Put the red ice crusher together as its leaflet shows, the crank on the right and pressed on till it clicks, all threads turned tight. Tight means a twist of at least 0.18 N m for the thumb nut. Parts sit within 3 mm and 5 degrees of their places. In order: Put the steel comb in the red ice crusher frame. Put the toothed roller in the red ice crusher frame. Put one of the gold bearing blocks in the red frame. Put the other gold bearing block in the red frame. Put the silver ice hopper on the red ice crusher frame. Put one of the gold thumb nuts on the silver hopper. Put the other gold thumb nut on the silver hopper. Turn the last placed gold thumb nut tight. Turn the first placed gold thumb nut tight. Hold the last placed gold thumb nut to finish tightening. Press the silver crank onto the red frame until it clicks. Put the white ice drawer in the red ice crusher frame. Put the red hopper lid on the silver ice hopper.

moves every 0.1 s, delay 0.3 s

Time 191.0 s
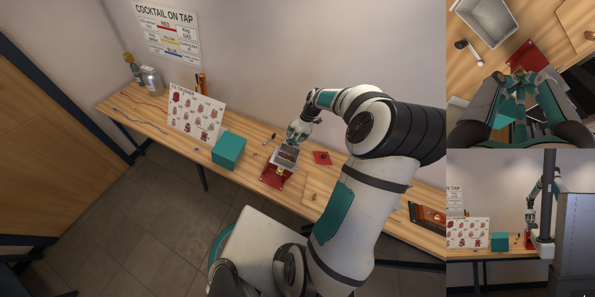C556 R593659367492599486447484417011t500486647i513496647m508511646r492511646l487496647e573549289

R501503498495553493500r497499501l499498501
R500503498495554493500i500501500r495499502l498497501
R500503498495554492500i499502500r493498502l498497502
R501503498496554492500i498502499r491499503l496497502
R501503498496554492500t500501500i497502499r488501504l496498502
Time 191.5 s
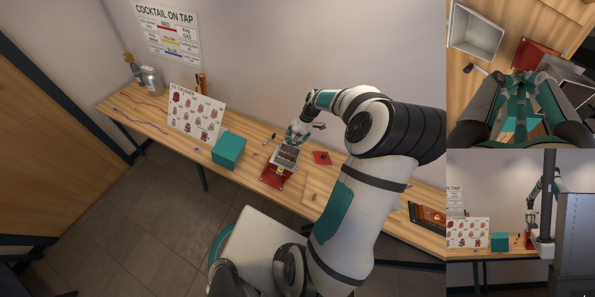C556 R593660367492599486405488470012t500485647i514495647m509511646r494512646l488496646e574549290

R501503498495554493500i499499499r497503502l501502499
R501503498495554493500i500499500r495506504
R501503498495554492500r494510505
R501503497495554492500r490512507
R501503498495554493500m499501501r487513508
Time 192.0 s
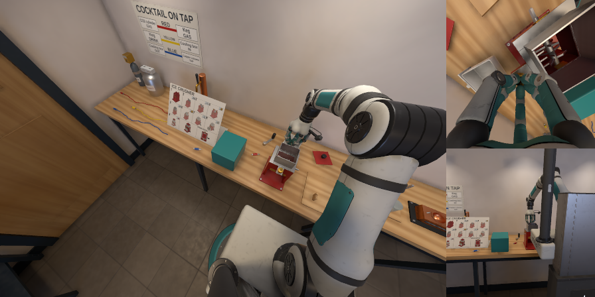C556 R593660367492599487422502563009t500486647i513496646m509511646r494509645l485494647e574549290

R501503498496554493500r484513508
R501503498496554493500m499500500r482514508
R501503497495553493500r480513508
R501504498495554493500l502501499
R501503498495554493500r491508504
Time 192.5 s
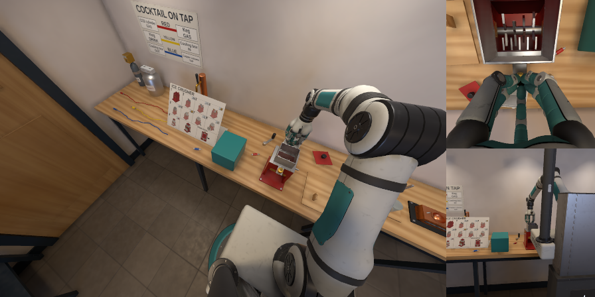C556 R593660368492599487509514599011t500486647i513496647m509512647r494510645l486495647e574549290

R500503498495554492500i501502500r509495497l503501499
R500503498495554492500i502504501r513491495l505500498
R500503498496554492500i503506501r512492495l505499499
R500502498496553492500l504497499
R501502497496553493500i505505502r504497498l501497500
